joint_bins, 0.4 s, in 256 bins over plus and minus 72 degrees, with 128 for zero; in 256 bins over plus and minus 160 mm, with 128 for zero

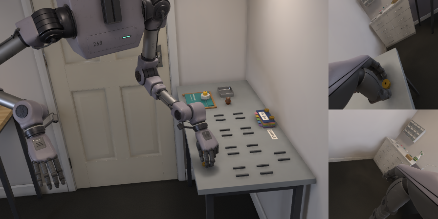R joints -49 58 135 5 -47 54, 304 -370 1028, 0 0 -100, 100 0 0, 96, tips 15 -12 123, 26 105 124, 5 106 125, -16 106 122, -40 102 103. L joints -23 -3 101 6 -41 -15, 327 236 821, 0 0 -100, -99 16 0, 33, tips 15 -23 124, 23 -71 126, 5 -71 125, -11 -40 66, -27 -38 60. Torso joints 707. Base. Camera 1332 -520 1709, -78 45 -45, 53 84 -8

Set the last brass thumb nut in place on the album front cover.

128 128 128 128 128 128 255 128 128 128 128 128 128 128 128 128 128 128 128 128 128 128 128 128 127 128 129 127 10 128 120 128 127 136 128 128 136 128 128 128 128 128 128 128 128 128 128 128
